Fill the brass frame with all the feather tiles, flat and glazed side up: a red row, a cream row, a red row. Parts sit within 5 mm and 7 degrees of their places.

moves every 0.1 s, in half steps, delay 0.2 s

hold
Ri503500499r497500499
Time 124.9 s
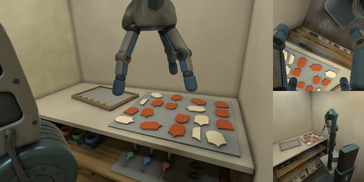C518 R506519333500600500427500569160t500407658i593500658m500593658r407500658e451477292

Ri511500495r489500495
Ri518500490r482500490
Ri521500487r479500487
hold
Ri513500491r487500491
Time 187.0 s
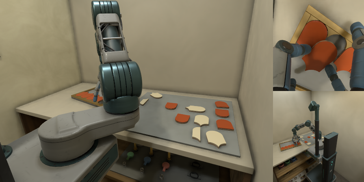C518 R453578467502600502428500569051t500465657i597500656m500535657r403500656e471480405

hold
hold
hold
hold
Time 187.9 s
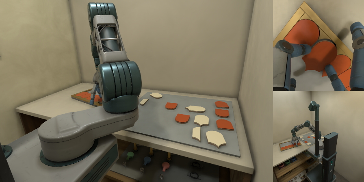C518 R449581468500600501421499562051t500465657i597500656m500535657r403500656e470482407

R498506498
R499502496
R499500496
hold
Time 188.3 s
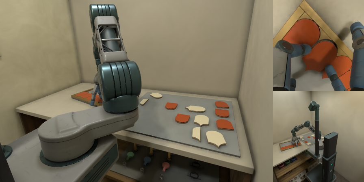C518 R449582468499600501421499562051t500465657i597500656m500535657r403500656e470482407

hold
Rt500505498m500491497
Rt500502499m500497499
Rt500499500m500501500
Rt500497500m500503500
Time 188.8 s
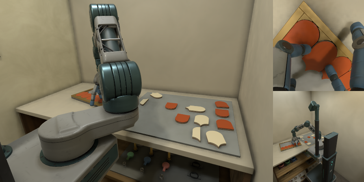C518 R449582467499600501421499562051t500465657i597500656m500535657r403500656e470482407

R500500500t500495500m500505500
Rt500494500i513500493m500506500r487500493
Rt500495501i520500488r480500488
Rt500496501i520500487r480500487
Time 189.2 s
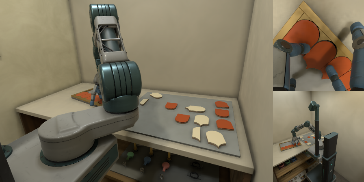C518 R449582467499600501421499562060t500460657i599500655m500540657r401500655e470482407

Rt500497501i516500488r484500488
R500498500i508500493r490500492
R500494500i506500495
R500482500r497500497
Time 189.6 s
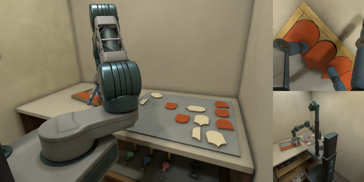C518 R449582467499600501421499562066t500457658i621500641m500542657r378500640e470482407

R500474500t500501500i503500498
R500480500r499500499
hold
hold
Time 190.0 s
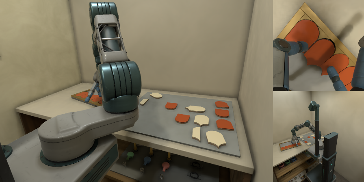C518 R449578467499600501421499562066t500457658i624500638m500542657r376500639e470480405

hold
R500486500
R500470500498500500500
R500462500
R500466500
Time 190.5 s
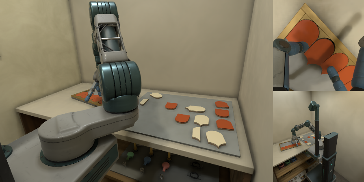C518 R449575467499600501421499562066t500457658i624500638m500542657r376500638e471479405

R500480500
R500492500
hold
hold
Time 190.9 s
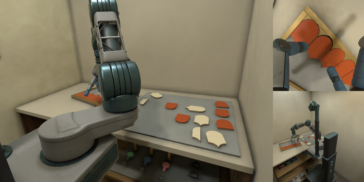C518 R449570467499600500421499562066t500457658i624500638m500542657r376500638e471478404

B498500497
B492500487
B484500473
R503498496 B476501461
